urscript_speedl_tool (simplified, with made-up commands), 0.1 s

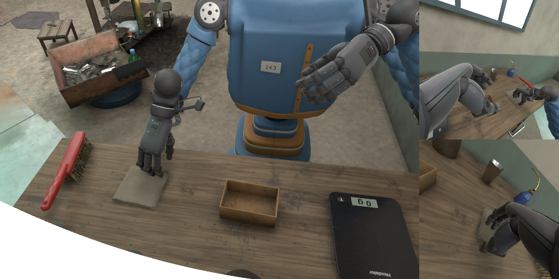R -150 631 539, 0 100 0, -42 0 -91, 44, tips 16 16 124, 26 77 125, 6 76 125, -15 76 121. L 190 370 540, -74 64 21, 34 9 94, 47, tips 17 -15 124, 26 -78 125, 6 -78 124, -15 -79 121. Camera 1478, -3 71 71, 100 4 0

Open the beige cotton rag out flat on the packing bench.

right: speedl(in_tool([-0.002, 0.001, 0.039, 0.00, 0.00, 0.00]), a=5)
right: rq_move(136)
right: set_thumb([0.000, 0.000, 0.000])
right: set_index([0.000, 0.000, 0.000])
right: set_middle([0.000, 0.000, 0.000])
right: set_ring([0.000, 0.000, 0.000])
left: speedl(in_tool([0.000, 0.000, 0.000, 0.00, 0.00, 0.00]), a=5)
left: rq_move(130)
left: set_thumb([0.000, 0.000, 0.000])
left: set_index([0.000, 0.000, 0.000])
left: set_middle([0.000, 0.000, 0.000])
left: set_ring([0.000, 0.000, 0.000])
